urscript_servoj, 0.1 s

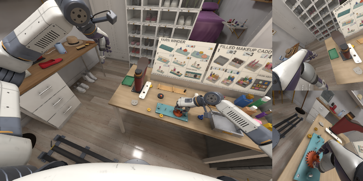R joints 21 60 -32 105 88 -63 -47, 466 -269 43, 1 1 -100, 36 93 2, 10, tips 15 29 124, 15 64 125, 6 45 63, -10 43 56, -22 42 51. L joints 96 45 -65 106 70 -97 55, 565 191 385, 0 0 -100, -100 0 0, 96, tips 15 12 123, 21 -106 124, 4 -106 125, -13 -107 122, -28 -104 102. Torso joints 682. Base. Camera 129 6 612, 67 5 -74, 7 -100 0
servoj([0.3746, 1.0439, -0.5540, 1.8361, 1.5304, -1.0918, -0.8170]) # right
rq_move(227) # right
set_thumb([0.015, 0.029, 0.124]) # right
set_index([0.015, 0.064, 0.125]) # right
set_middle([0.006, 0.045, 0.063]) # right
set_ring([-0.010, 0.043, 0.056]) # right
set_little([-0.022, 0.042, 0.051]) # right
servoj([1.6672, 0.7934, -1.1381, 1.8488, 1.2145, -1.6908, 0.9514]) # left
rq_move(0) # left
set_thumb([0.015, 0.012, 0.123]) # left
set_index([0.021, -0.106, 0.124]) # left
set_middle([0.004, -0.106, 0.125]) # left
set_ring([-0.013, -0.107, 0.122]) # left
set_little([-0.028, -0.104, 0.102]) # left
set_torso([0.682])
set_base([0.000, 0.000, 0.0000])

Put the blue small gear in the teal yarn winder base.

rq_move(224) # right
set_thumb([0.015, 0.028, 0.124]) # right
set_index([0.014, 0.066, 0.125]) # right
set_middle([0.006, 0.044, 0.068]) # right
set_ring([-0.010, 0.043, 0.059]) # right
set_little([-0.022, 0.040, 0.055]) # right
